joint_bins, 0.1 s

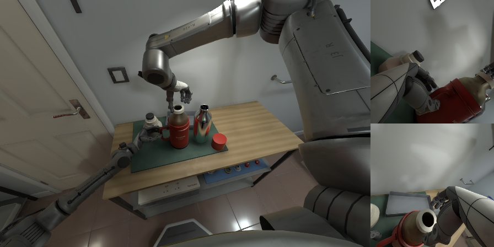R joints 114 39 -103 95 -94 88 -57, 602 -72 1142, -1 0 -100, 67 -74 0, 74, tips 11 6 134, 25 96 135, 6 97 136, -11 98 131. L joints 20 39 -45 108 77 -2 54, 601 37 965, 1 -100 0, -100 -1 0, 30, tips 15 -28 134, 25 -73 135, 7 -74 135, -11 -74 131. Torso joints 797. Base. Head -11 46. Camera 135 -15 1497, 68 -14 -72, -19 -98 0

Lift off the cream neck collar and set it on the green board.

127 127 128 128 127 127 129 159 128 130 128 128 128 128 128 127 128 128 126 128 128 128 128 128 128 128 128 74 128 128 128 128 128 128 128 128 128 128 128 128 128 128 128 128 128 128
